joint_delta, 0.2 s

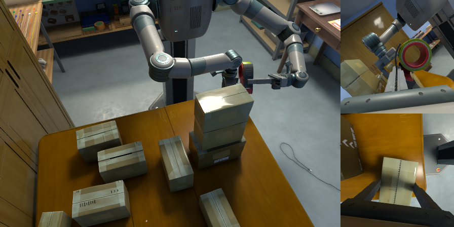R joints 84 3 -98 100 -97 82 22, 486 107 108, 0 0 -100, -97 23 0, 104. L joints 32 57 -45 90 -26 80 -130, 483 231 198, -23 -97 1, -83 19 -53, 3. Torso joints 708. Base. Camera 1307 -359 1085, -63 12 -77, 24 97 -4

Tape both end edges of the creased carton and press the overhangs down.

R500501501499502500498497 L475525504532503491496497 B500500500
